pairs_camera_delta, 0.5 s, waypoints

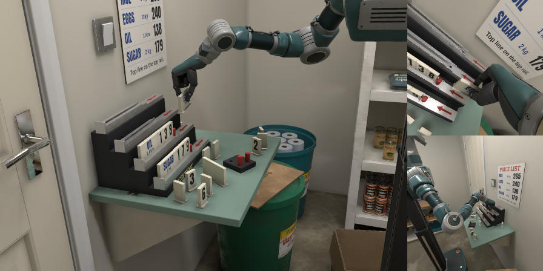R -61 -120 1243, -4 92 40, -95 -16 27, 0, tips 15 35 124, 16 54 126, 7 44 63, -10 42 56, -22 41 51. Base. Camera 1331, -4 -93 -37

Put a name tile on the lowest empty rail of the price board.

position x=-57 y=-1 z=+4 rotation rx=+0.3 ry=+2.2 rz=+1.3 grip=+1 thumb thumb_x=+1 thumb_y=+12 thumb_z=-3 index index_x=+2 index_y=-12 index_z=-5 middle middle_x=+0 middle_y=+1 middle_z=-1 ring ring_x=+0 ring_y=+1 ring_z=-1 little little_x=+0 little_y=+1 little_z=-1 | base forward=+0 left=+0 turn_left=+0.0
